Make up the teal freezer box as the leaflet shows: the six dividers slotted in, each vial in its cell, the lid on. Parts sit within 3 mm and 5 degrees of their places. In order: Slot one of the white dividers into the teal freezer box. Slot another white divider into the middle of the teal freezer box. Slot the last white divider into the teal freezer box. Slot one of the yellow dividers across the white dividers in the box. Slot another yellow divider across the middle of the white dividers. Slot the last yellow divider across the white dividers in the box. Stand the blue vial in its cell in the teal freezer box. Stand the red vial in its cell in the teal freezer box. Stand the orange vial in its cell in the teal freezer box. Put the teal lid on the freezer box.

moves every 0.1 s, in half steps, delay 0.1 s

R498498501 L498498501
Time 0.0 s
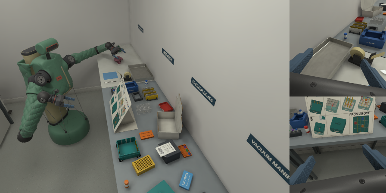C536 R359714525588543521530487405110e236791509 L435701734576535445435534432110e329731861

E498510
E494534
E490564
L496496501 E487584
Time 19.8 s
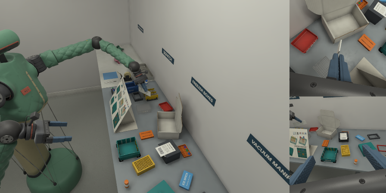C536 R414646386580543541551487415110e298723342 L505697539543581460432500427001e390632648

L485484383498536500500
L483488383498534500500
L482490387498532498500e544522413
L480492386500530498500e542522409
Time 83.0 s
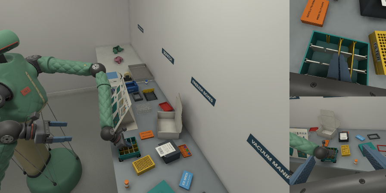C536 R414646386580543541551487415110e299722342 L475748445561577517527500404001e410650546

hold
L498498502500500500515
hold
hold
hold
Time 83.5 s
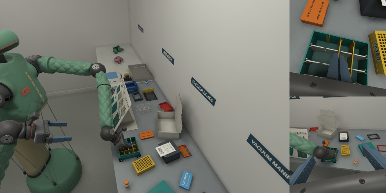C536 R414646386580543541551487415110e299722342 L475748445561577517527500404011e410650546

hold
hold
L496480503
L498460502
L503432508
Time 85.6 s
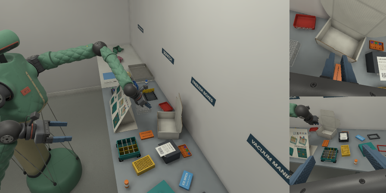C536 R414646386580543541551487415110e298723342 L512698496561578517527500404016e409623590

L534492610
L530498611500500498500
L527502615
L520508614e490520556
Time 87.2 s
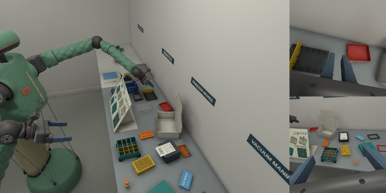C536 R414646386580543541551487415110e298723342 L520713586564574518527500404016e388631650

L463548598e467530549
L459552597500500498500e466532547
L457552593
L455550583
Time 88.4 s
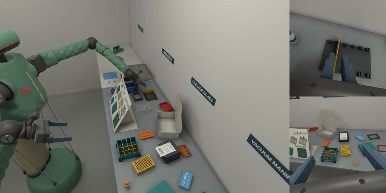C536 R414646386580543541551487415110e298723343 L504735622566573518527500404016e369642673

hold
hold
L498498498
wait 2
L498496500
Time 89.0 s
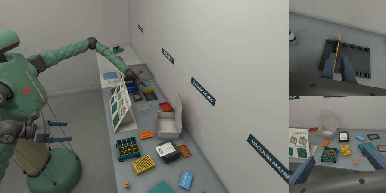C536 R414646386580543541551487415110e298723342 L504735622566573518527500404016e370642673

hold
L505500503
L517506508
L532516510500498502500
L544524514
L546530514
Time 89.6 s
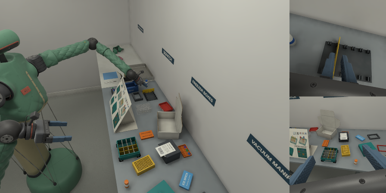C536 R414646386580543541551487415110e298723342 L508737623566573519527500404016e372643671

L532532512e537524462
L519532507e530520467
L509526505e523520475
L503518504e523518477
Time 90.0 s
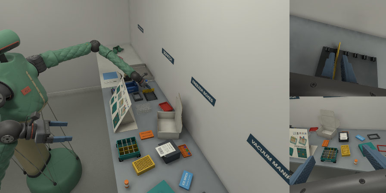C536 R414646386580543541551487415110e298723342 L516744625565573519528500404016e377646666

L500506502
hold
hold
hold
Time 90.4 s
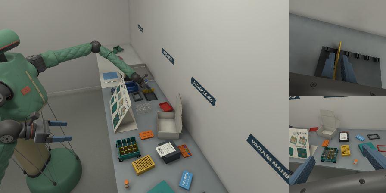C536 R414646386580543541551487415110e298723343 L517747625565573519528500404016e379648664

L498496500500500500484
hold
hold
hold
hold
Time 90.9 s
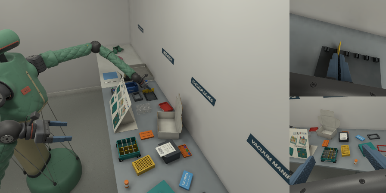C536 R414646386580543541551487415110e298723343 L517747625565573519528500404001e379648664

hold
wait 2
L496482503
L496460503
L498432500
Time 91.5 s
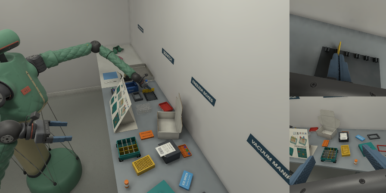C536 R414646386580543541551487415110e298723343 L517745625565573519528500404001e378647665

L497416492e498468498
L494404473e505462491
L491406451e508458485
L492416428e520466473
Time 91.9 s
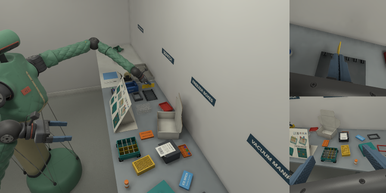C536 R414646386580543541551487415110e298723342 L516728622566573519527500404001e376640667

L491430410e531472461
L490444400e536478454
L491450396e539476448
L491454396e542482443
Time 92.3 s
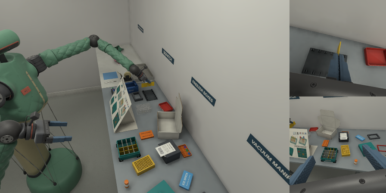C536 R414646386580543541551487415110e298723342 L514715603565573519527500404001e379633662

L491460396e542484441
L491464392e545486435
L493464392e545484431
L495466392e546488427
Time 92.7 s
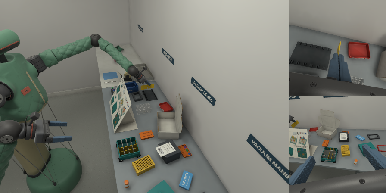C536 R414646386580543541551487415110e298723342 L513707581565573519528500404001e385627653

L495468392e546494425
L495472394e545496421
L495474394e543494417
L495472394e542492413
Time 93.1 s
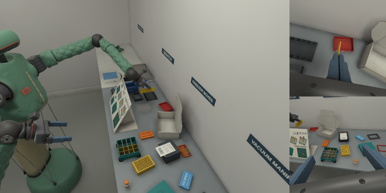C536 R414646386580543541551487415110e298723342 L513701558565573519528501404001e393624639

L494472390e542496409
L495474392e538498410
L495476392e535500406
L494474390e534500400
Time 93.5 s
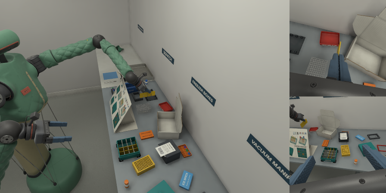C536 R414646386580543541551487415110e298723342 L512696535565573519528501404001e400621624

L492476390e530502401
L489480393e528506401
L483484393e525510404
L475490393e522512402
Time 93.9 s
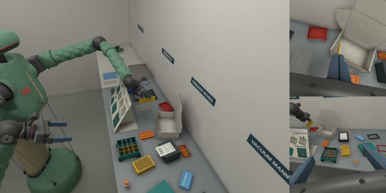C536 R414646386580543541551487415110e298723342 L511692512565573519528501404001e405619606

L467496396e519514404
L455506399e516518411
L448514404e512518415
L440524407e511520418
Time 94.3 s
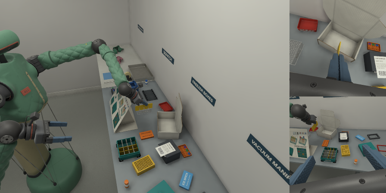C536 R414646386580543541551487415110e298723342 L503693490565573519528501404001e408619589

L437534414e509526422
L434544422e509532424
L435550426498502500500
L436556430
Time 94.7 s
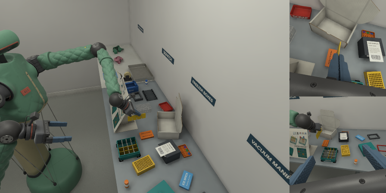C536 R414646386580543541551487415110e298722342 L491701471565573519527500404001e410621576

L438562436
L441574440500500500500
L450580447
L462584461e501558439
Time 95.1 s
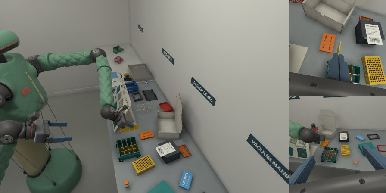C536 R414646386580543541551487415110e298722342 L479716458566573518527500404001e411629564

L474576475
L484560488
L494538499
L499516504
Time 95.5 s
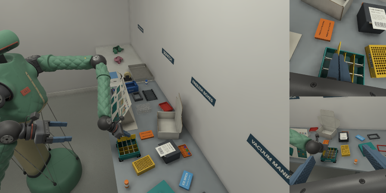C536 R414646386580543541551487415110e299722342 L474731453566573518527500404001e411638556

hold
hold
hold
hold
L496506501
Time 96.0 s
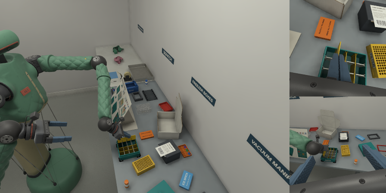C536 R414646386580543541551487415110e298722342 L474732453566573518527500404001e411639556

L494516501502500500500
L494520503
L496520503
L496524503
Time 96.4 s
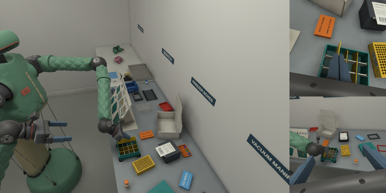C536 R414646386580543541551487415110e299722342 L474736453566573519527501404001e411641555

L496528503
L498532502
L498532502
L498530502
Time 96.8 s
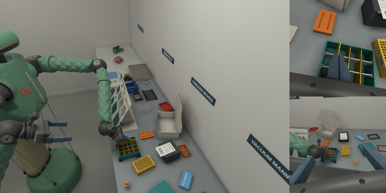C536 R414646386580543541551487415110e299722342 L474743452566573519527501404001e411645554

L498526502e497526478
L498514502
hold
hold
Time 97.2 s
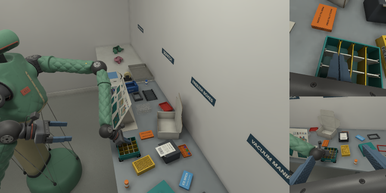C536 R414646386580543541551487415110e298722342 L474747452566573519527501404001e411648552

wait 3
L499496504
hold
L499496504
hold
hold
L498496502500500500515
hold
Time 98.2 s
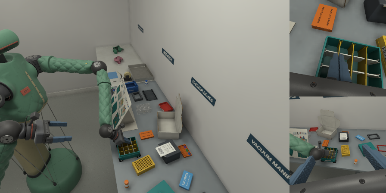C536 R414646386580543541551487415110e298722342 L474747453566573519527501404001e411648553

hold
hold
hold
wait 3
L498480502500500500520
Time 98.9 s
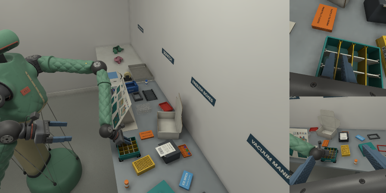C536 R414646386580543541551487415110e298722342 L474747453565573519527501404016e411648553

L499460504
L501432510
L506414515
L516398526
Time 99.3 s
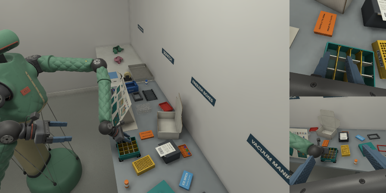C536 R414646386580543541551487415110e298722342 L474738454566573519527501404036e411644555

L523394537e498450531
L533398550e497450537
L536404557e496454543
L542412567e497462547
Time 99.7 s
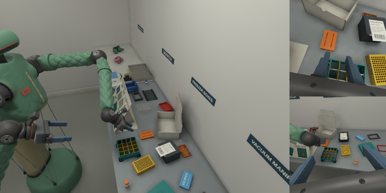C536 R414646386580543541551487415110e299722342 L480718462566573519527501404036e411631564

L545418572e495468551
L547424578e494474555
L546432582e494480555
L549440590e492482558
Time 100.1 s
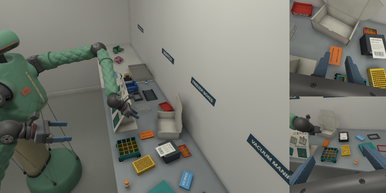C536 R414646386580543541551487415110e298722342 L490702477565573519527501404036e410622577

L547450592
L550454598
L549460600
L545468607e490500558
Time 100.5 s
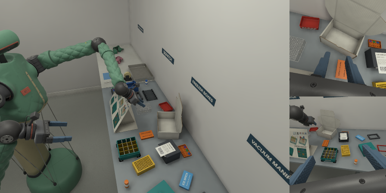C536 R414646386580543541551487415110e298723342 L500692495565573519527501404036e407617592

L543474607
L542480609
L540486608
L536492610e488514554
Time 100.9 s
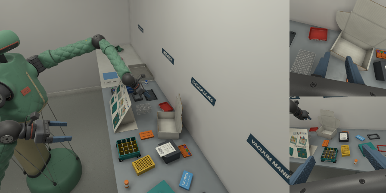C536 R414646386580543541551487415110e298723342 L510687517565573519527501404036e404616607

L536496612e487516552
L532502613500504498500e486520557
L528508613499508496500e482524561
L524512614499510496500e479524564
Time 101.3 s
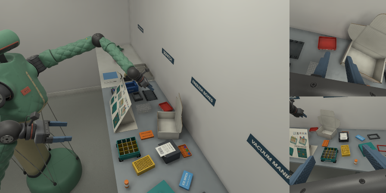C536 R414646386580543541551487415110e298723342 L517688540566573517525501403036e400617622

L522514610499512496500e478530562
L518518611499514494500e477532564
L514522613501516494500e473532564
L510522612501516494500e471532563
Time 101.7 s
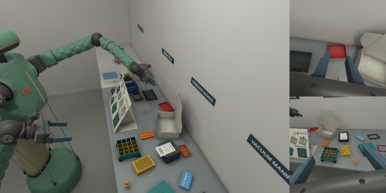C536 R414646386580543541551487415110e298723342 L522692562570571511516500401036e393621638

L508526612499516494500e469538563
L504530611499516494500e468538559
L499532607499516494500e467536555
L495534606499514494500e467534551
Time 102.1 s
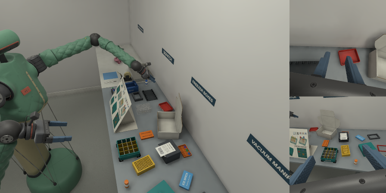C536 R414646386580543541551487415110e298723342 L524698585573568503505500400036e384626654

L491536610499514494500e467534549
L487538605501512496500e464532546
L483540609501510496500e466534543
L478540604499508496500e469526537
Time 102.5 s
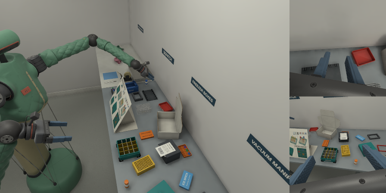C536 R414646386580543541551487415110e298723342 L522706607576565496495500400036e375632667

L476540602
L473542605
L468544602e472524528
L466544600
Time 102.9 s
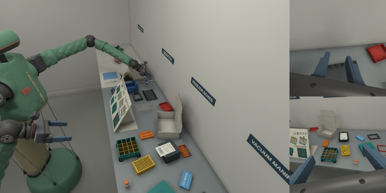C536 R414646386580543541551487415110e298723342 L518715629577564494493499400036e365638677

L461542598e468532529
L458546599e462542532
L455544595e462538530
L459540585e473522520
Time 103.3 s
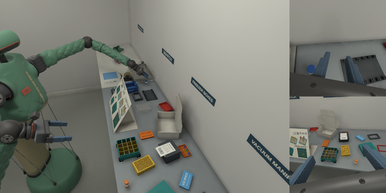C536 R414646386580543541551487415110e298723342 L510725649576564494493499400036e354643685

L464536576
L475526554
L485518535
L494504513
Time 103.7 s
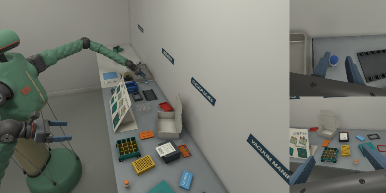C536 R414645387580543541551487415110e298723343 L504732664577564494493499400036e347647690

L497500505
hold
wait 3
L495494497
L495494493
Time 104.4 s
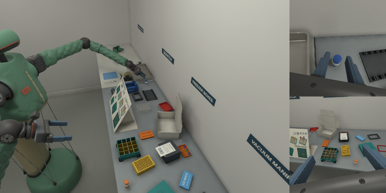C536 R414646387580543541551487415110e298723343 L504733665577564494493499400036e346648691

hold
hold
L498496498
hold
L500500498
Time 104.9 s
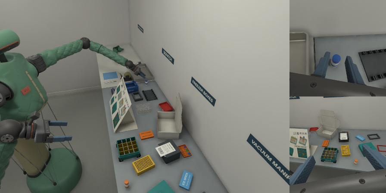C536 R414646386580543541551487415110e298723343 L503733665576564494493499400036e346648691

L507512495
L515524494
L517534494502500500500
L516536496
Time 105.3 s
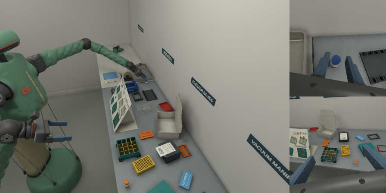C536 R414646386580543541551487415110e298723342 L506737664576564494493499400036e349649689

L510532497
L506522497e526526482
L500510498e515524490
L496500501500500500500
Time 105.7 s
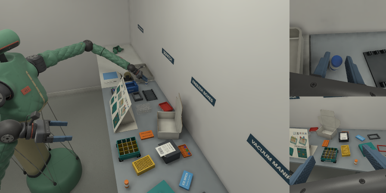C536 R414646386580543541551487415110e298723343 L508744664576564494493500400036e353653687

hold
hold
L497498496500500500477
hold
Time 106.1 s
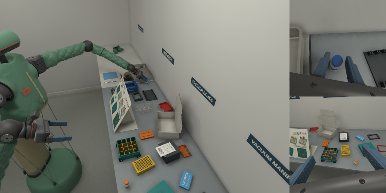C536 R414645386580543541551487415110e299723342 L508744664576564494492500400036e353654687

hold
hold
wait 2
L496480499
L495458497
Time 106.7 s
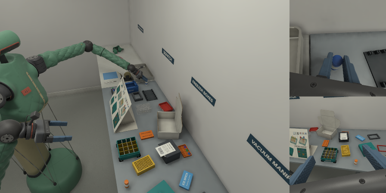C536 R414646386580543541551487415110e299723342 L508744664576564494492500400023e353654687

L496432484
L495416466e498474500
L492412441e507470495
L490416419
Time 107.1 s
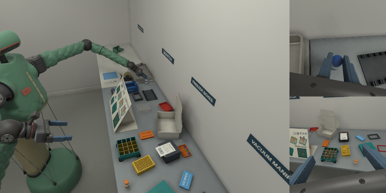C536 R414645387580543541551487415110e299723342 L508733661576564494493500400023e350650689

L490432404
L491436396
L489450394e529482480
L489454393e537482475
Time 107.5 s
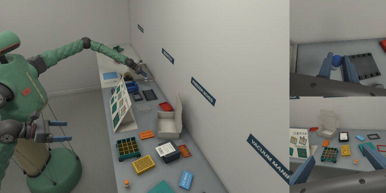C536 R414646386580543541551487415110e299723342 L507718642576564494493500400023e350646688

L488456391e540488472
L488462391e546492467
L488462389e548490465
L488466387e551488460
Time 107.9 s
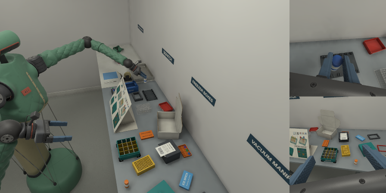C536 R414646386580543541551487415110e299723342 L505710620576564495493500400023e355643685

L488468389e554486456
L488466385e558488451
L488466387e557486449
L488470389e559486445
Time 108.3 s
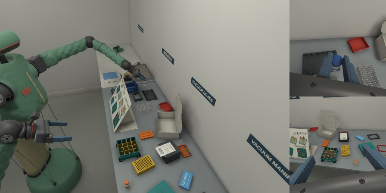C536 R414646386580543541551487415110e299723342 L503703596576564494493500400023e364640678

L488470387e560486441
L486472389e558486439
L486472389500502500500e558488437
L486472387500504500500e559492433
